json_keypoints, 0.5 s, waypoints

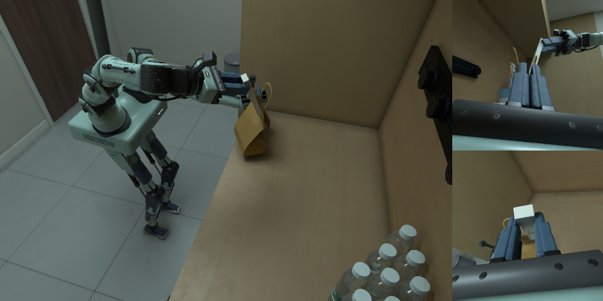R 567 -313 396, 71 63 -31, 55 -77 -32, 23. L 564 -89 236, 19 -68 71, -90 -41 -15, 6. Camera 725 -973 801, -21 70 -68, 96 29 0
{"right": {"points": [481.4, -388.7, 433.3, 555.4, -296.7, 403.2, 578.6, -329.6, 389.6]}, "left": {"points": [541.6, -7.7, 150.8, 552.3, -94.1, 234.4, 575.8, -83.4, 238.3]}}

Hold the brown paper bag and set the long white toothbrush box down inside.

{"right": {"points": [482.5, -399.8, 434.9, 558.1, -309.9, 404.2, 578.3, -338.6, 392.4]}, "left": {"points": [526.8, -23.6, 139.4, 566.1, -89.9, 231.9, 583.6, -80.6, 229.0]}}
